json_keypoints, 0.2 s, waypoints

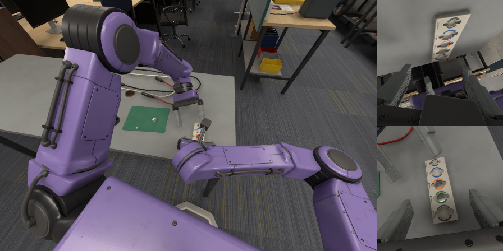R 364 95 66, 65 15 -74, 21 -98 -1, 94. L 433 151 77, -61 -47 -64, 22 -87 44, 94. Base. Head 23 54. Camera 118 28 528, 54 23 -81, 39 -92 0
{"right": {"points": [285.6, 77.4, 155.5, 351.9, 150.7, 66.7, 375.7, 39.2, 65.6]}, "left": {"points": [505.4, 207.2, 154.1, 444.9, 101.0, 102.2, 420.2, 200.5, 52.4]}, "base": [0.0, 0.0, 0.000], "head": [0.399, 0.947]}

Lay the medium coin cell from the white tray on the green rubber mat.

{"right": {"points": [285.1, 76.8, 153.8, 349.2, 151.5, 64.7, 376.7, 40.9, 64.6]}, "left": {"points": [505.4, 207.0, 152.7, 444.9, 100.5, 101.4, 419.9, 199.8, 51.3]}, "head": [0.398, 0.946]}
